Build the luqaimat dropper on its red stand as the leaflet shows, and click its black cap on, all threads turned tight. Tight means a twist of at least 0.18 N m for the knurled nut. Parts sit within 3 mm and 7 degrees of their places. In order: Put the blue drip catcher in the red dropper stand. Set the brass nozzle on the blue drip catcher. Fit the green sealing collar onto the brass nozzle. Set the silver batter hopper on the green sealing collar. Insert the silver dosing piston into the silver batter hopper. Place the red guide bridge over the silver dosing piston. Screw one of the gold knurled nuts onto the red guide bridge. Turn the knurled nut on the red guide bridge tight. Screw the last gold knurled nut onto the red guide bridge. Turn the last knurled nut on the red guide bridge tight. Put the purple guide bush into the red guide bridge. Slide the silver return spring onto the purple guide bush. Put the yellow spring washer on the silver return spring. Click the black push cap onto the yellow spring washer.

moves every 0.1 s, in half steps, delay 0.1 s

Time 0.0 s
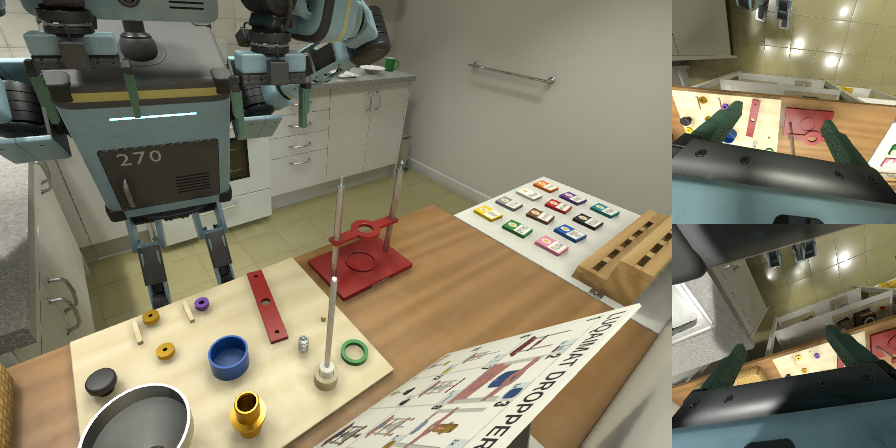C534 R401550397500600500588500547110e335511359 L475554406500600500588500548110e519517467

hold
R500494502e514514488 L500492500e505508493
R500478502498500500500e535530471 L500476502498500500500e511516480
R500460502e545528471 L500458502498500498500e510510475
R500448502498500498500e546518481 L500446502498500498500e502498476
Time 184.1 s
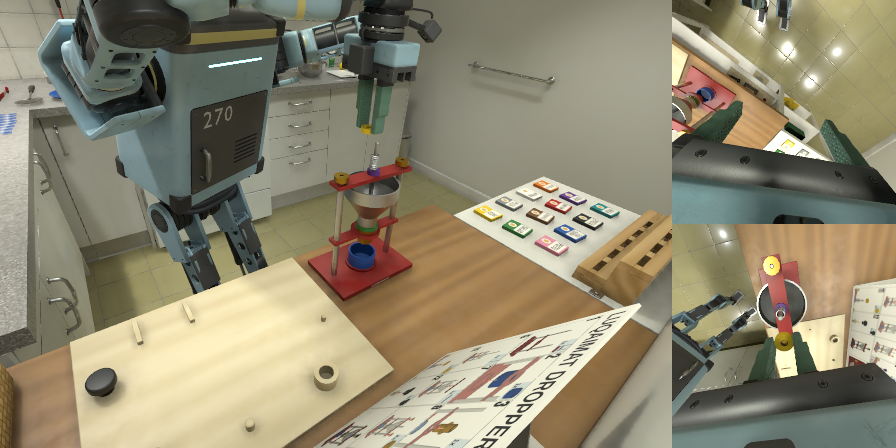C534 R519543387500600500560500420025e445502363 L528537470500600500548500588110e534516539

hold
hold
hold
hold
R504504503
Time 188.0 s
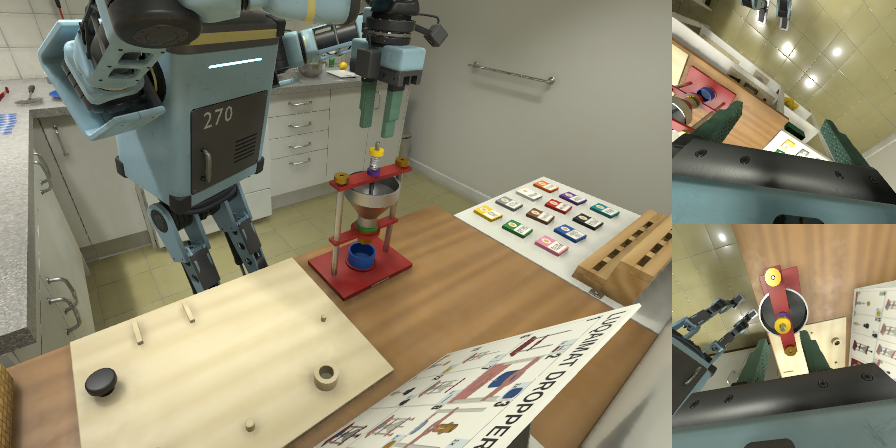C534 R520543388500600500559500419044e447502365 L528537470500600500548500588110e534516539

R432544445
R426550442500500500503
R424550443e420520445
R424548443500500500504
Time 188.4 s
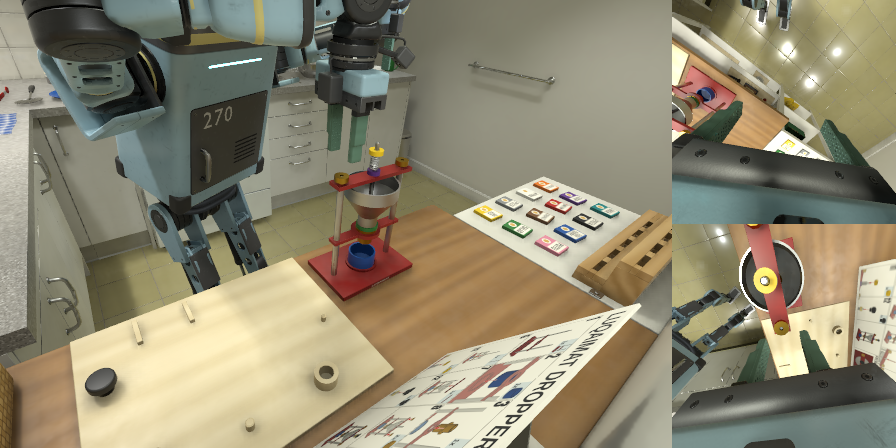C534 R506552376501600500559500419044e433506352 L528537470500600500548500588110e534516539

R424548442
R426550442
R426550442
R426550442500500502503
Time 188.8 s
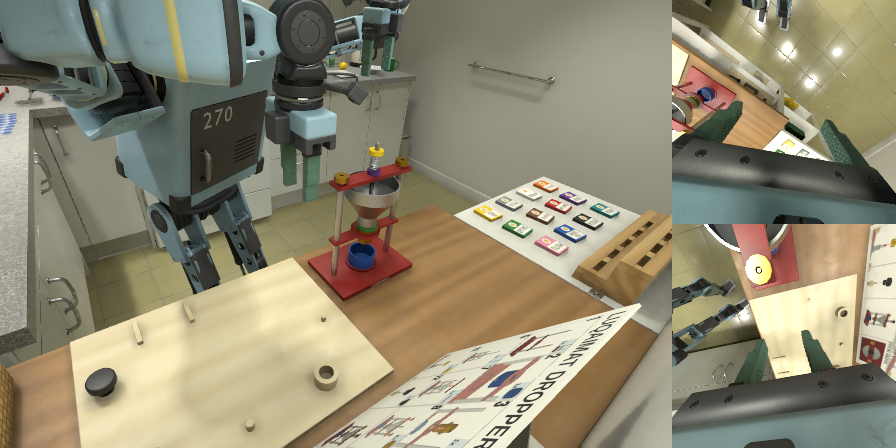C534 R490563363501600500559499419048e415512342 L527537470500600500548500588110e534516539

R424550442e418536479
R424550442500500500500e417536485
R426548442e414534491
R426550442500500500503
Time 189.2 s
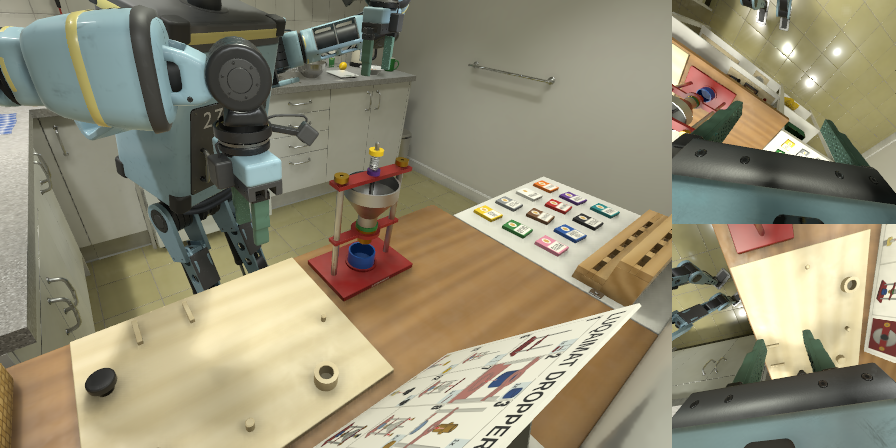C534 R474574350501600500559499419051e397521336 L527537470500600500548500588110e534516539

R426548440
R424550442
R426550442
R426550442
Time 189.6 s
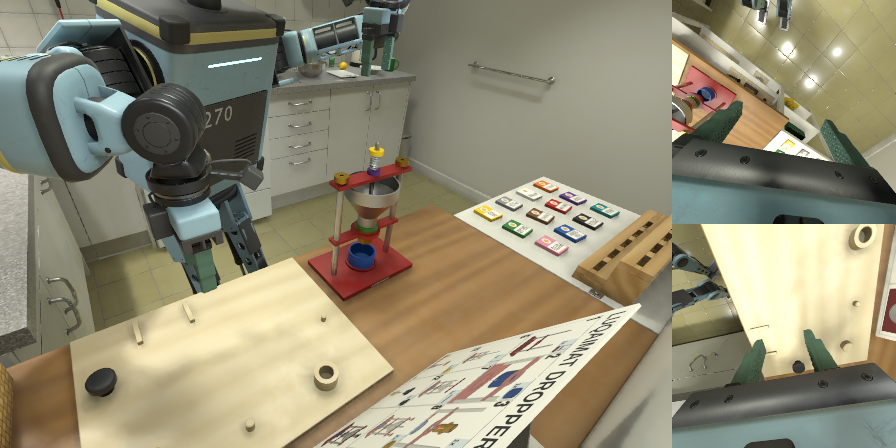C534 R457585337501600500559499419054e379530336 L528537470500600500548500588110e534516539

R426548440
R426548442
R428548444
R435542447
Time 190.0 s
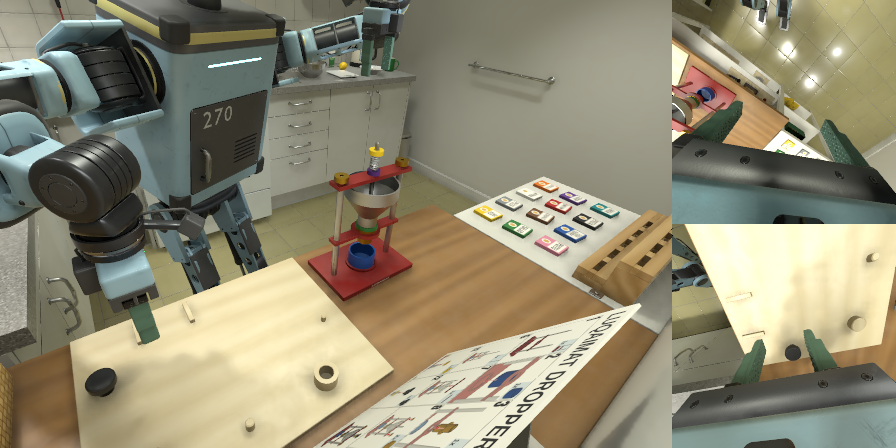C534 R441596324501600500559500419054e365538340 L527537470500600500548500588110e534516539

R450534460
R466522472
R484510487
hold
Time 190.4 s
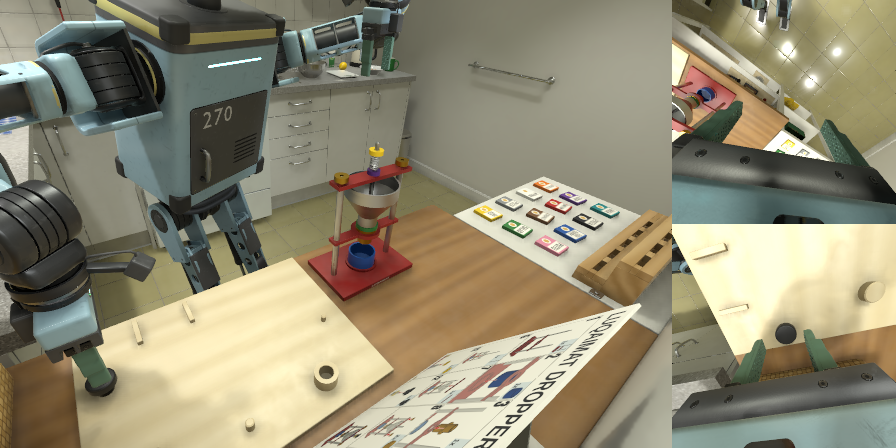C534 R430604314501600500559500419054e357541343 L527537470500600500548500588110e534516539

hold
hold
R500522500
R500542498
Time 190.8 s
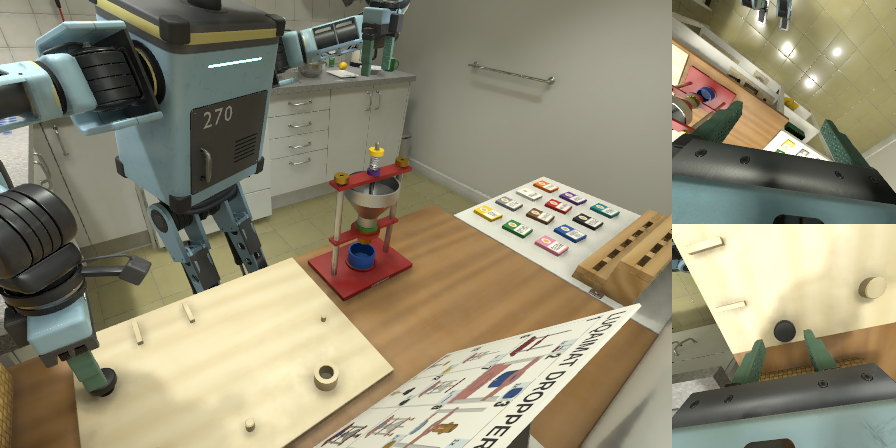C534 R430604314501600500559499419054e357541343 L528537470500600500548500588110e534516539

R500546498
R500538498
R500524500
R500510502
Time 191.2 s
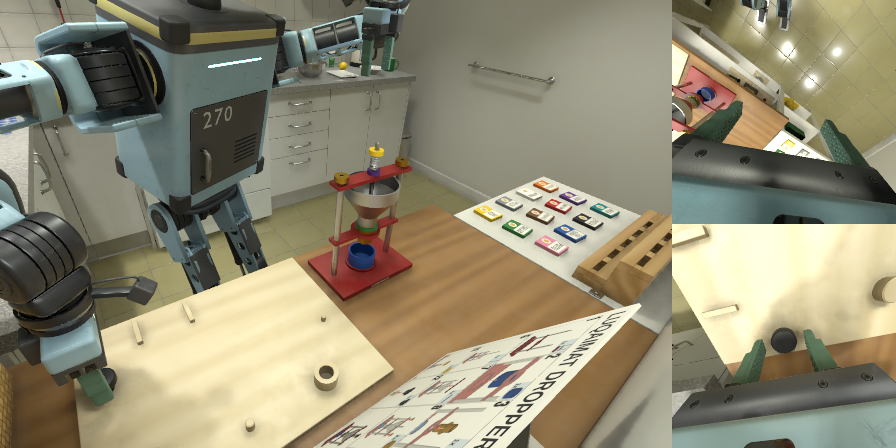C534 R430613313501600500559499419054e359541342 L528537470500600500548500588110e534516539

hold
hold
R500500500500500500469
hold
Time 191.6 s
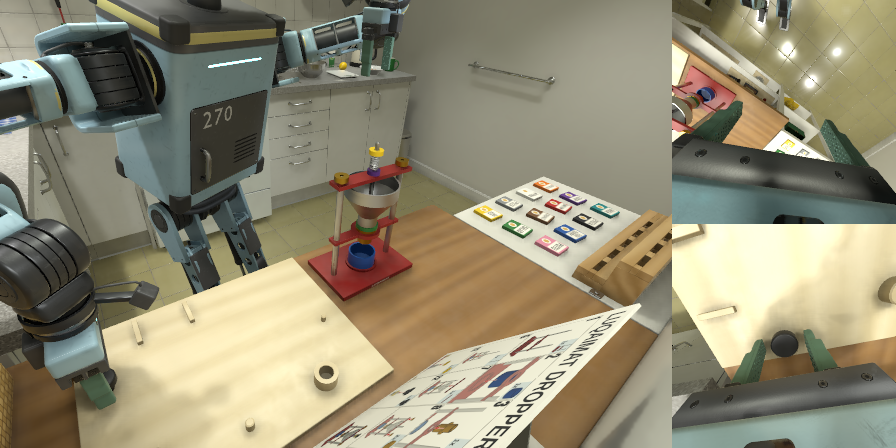C534 R430614314501600500559499419054e359541342 L527537470500600500548500588110e534516539

hold
hold
hold
hold
R502474500
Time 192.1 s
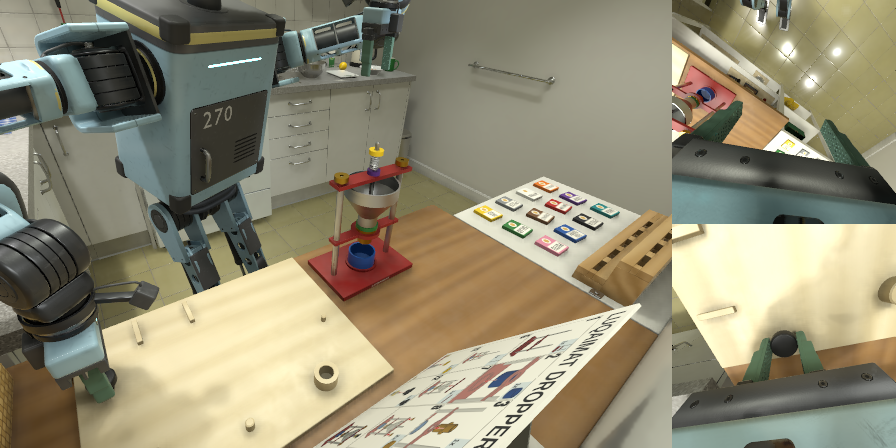C534 R430614314501600500559499419034e359541342 L527537470500600500548500588110e534516539

R507448505
R523438520
R543440533
R558444544
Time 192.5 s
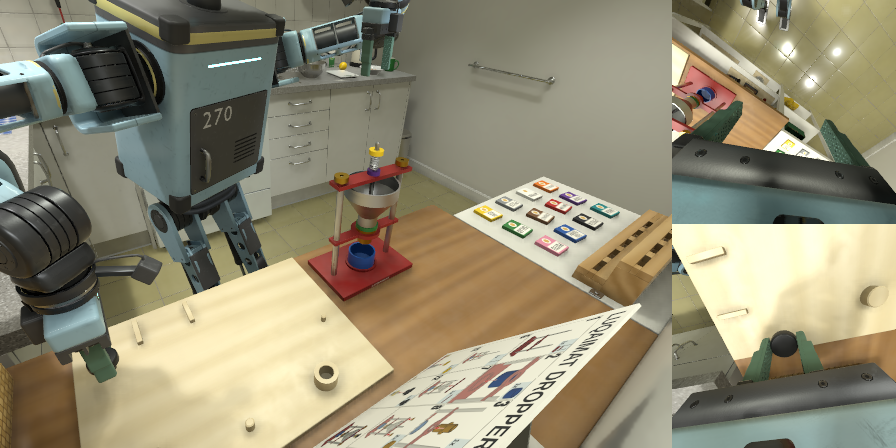C534 R433603317501600500559499419034e359541342 L527537470500600500548500588110e534516539

R567446551
R568448555e552470480
R568448555e557462483
R569446553
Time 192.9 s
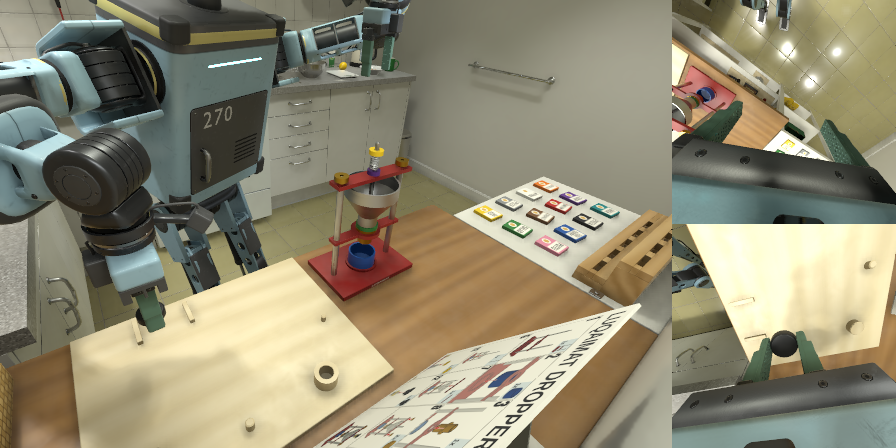C534 R447592328501600500559499419034e368536338 L528537470500600500548500588110e534516539

R568448555
R570448556
R571450554
R569450553
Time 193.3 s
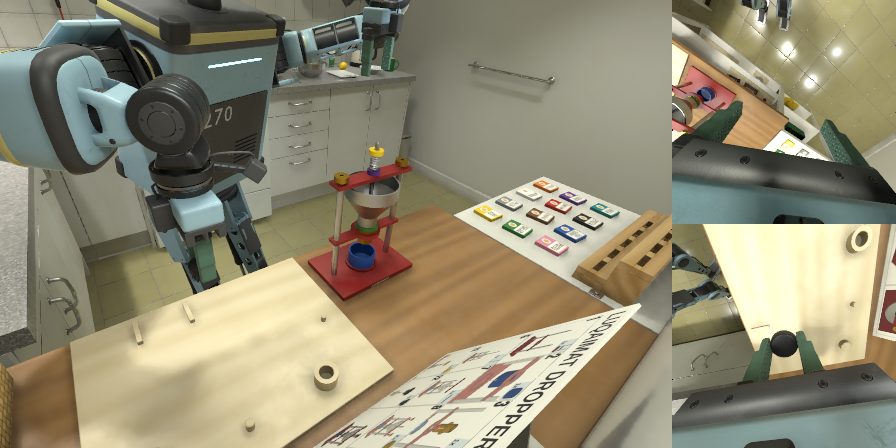C534 R462580341501600500559499419034e382528336 L527537470500600500548500588110e534516539

R568448555e572456505
R568446555e573450512
R569446553
R569448553
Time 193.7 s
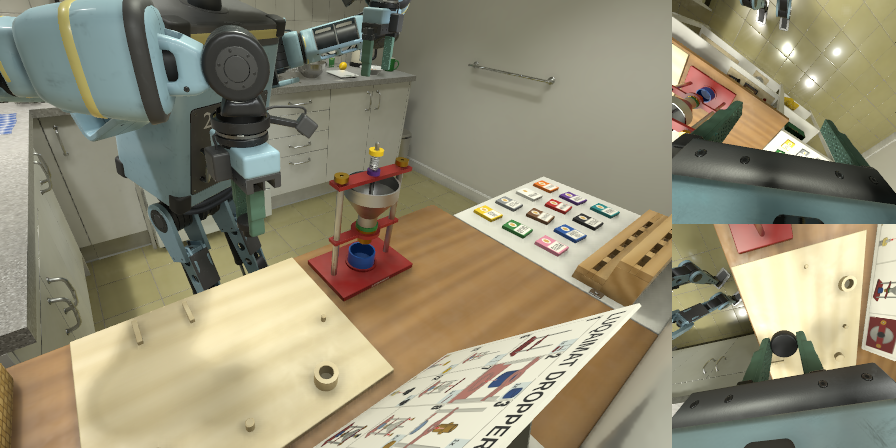C534 R477568353500600500559500419034e399518337 L528537470500600500548500588110e534516539

R570448556
R568448555
R569448553
R571448554e572462542
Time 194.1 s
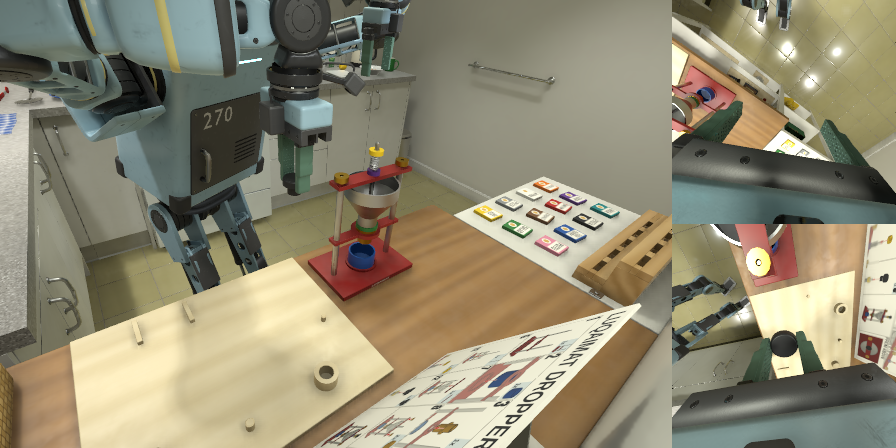C534 R492556365500600500559500419034e415510343 L528537470500600500548500588110e534516539

R568450555
R569448553
R569450553
R567458553
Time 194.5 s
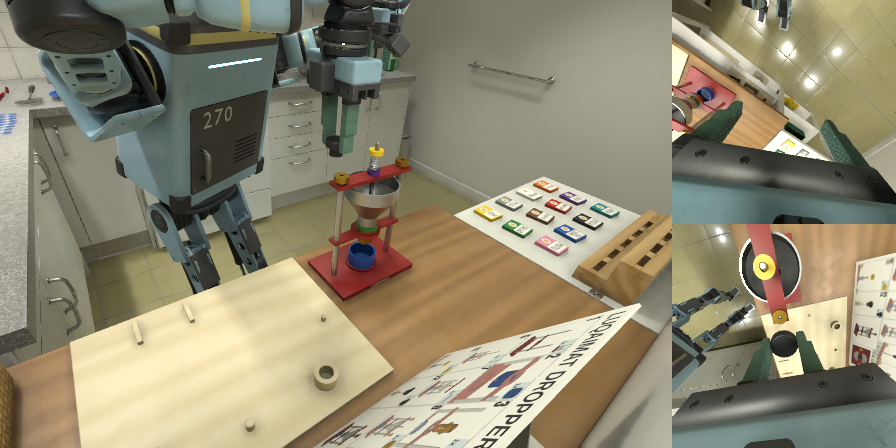C534 R507545378500600500559500419034e432503353 L527537470500600500548500588110e534516539

R563470548
R547490536
R530508525
R515512510
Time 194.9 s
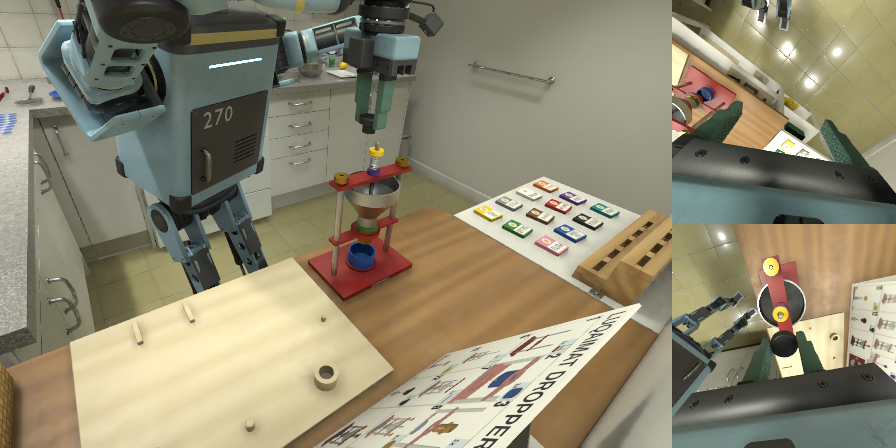C534 R519540387500600500559500419034e445501364 L528537470500600500548500588110e534516539

R504504503
hold
hold
hold
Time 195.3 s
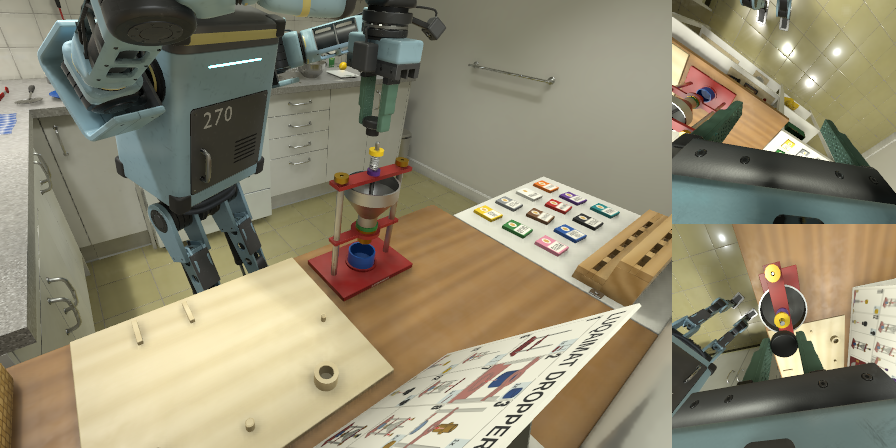C534 R520541388501600500559500419034e446501365 L527537470500600500548500588110e534516539

R504504501
R508506503
R507506505
R507506505
R507506505
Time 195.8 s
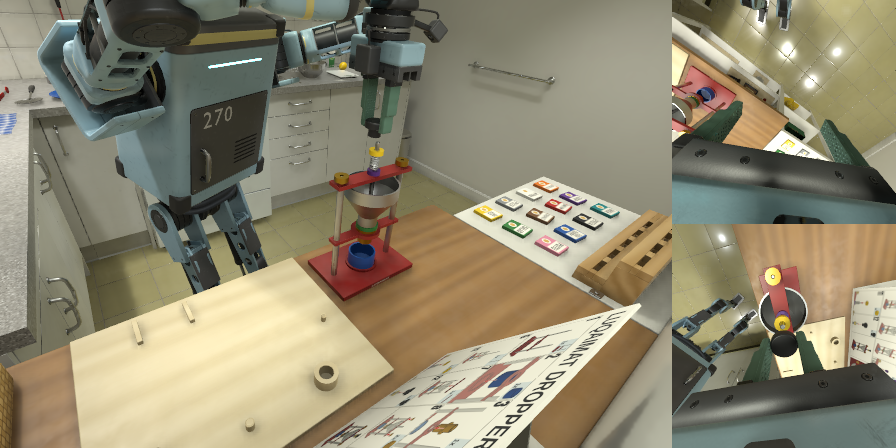C534 R521542389501600500559500419034e447502366 L528537470500600500548500588110e534516539

R507506505
R509506506
R508508503
R504510503
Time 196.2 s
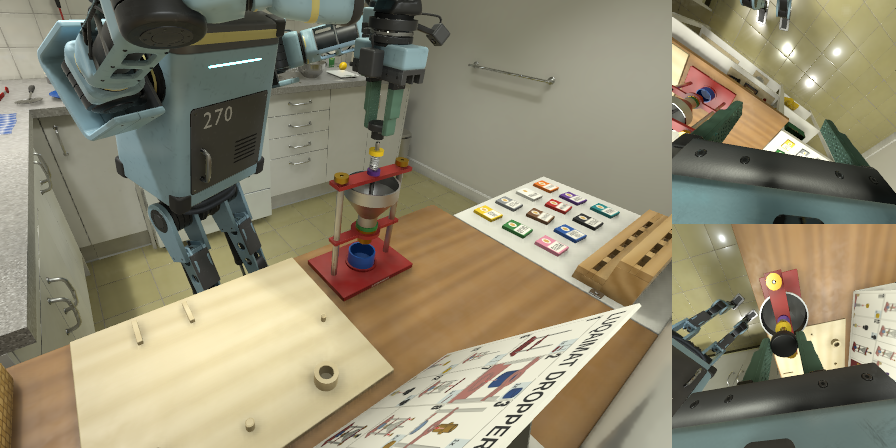C534 R522544390501600500559500419034e449502367 L527537470500600500548500588110e534516539

R500510500502500500500
R500510500
R500512500
R498512500
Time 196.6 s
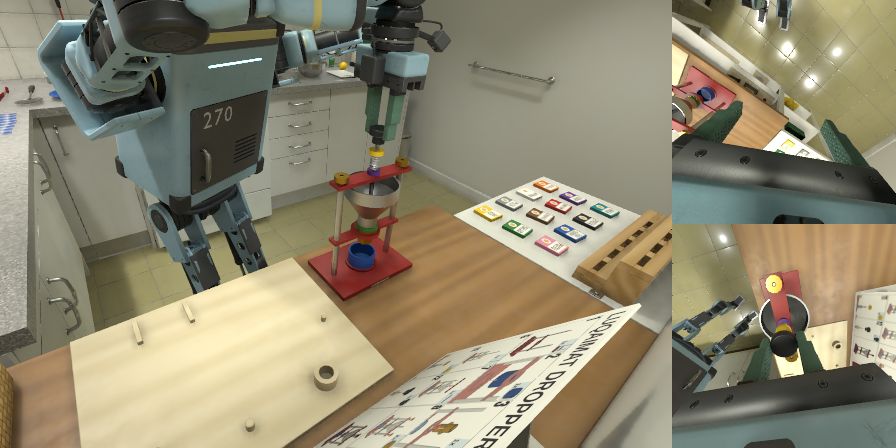C534 R523546390501600501559500419034e450504367 L527537470500600500548500588110e534516539

R498510500
R500508500
R500508500
hold
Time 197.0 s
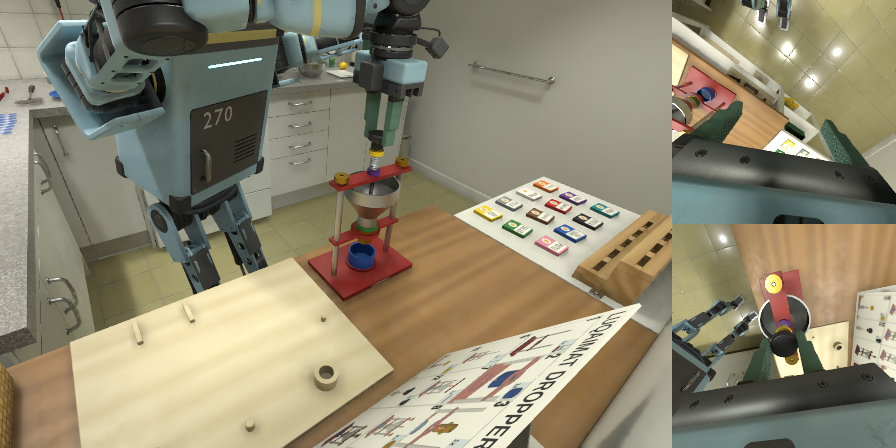C534 R523548390501600501559500419034e449505366 L527537470500600500548500588110e534516539

hold
hold
R500508500e500496502
R500512500
R500516500
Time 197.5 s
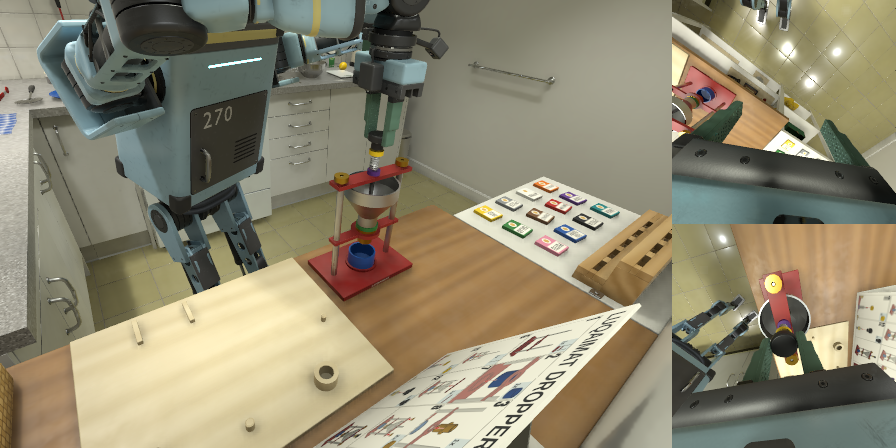C534 R523548390501600501559500419034e449504366 L527537470500600500548500588110e534516539

R500518500
R500522500
R500524498
R500526498
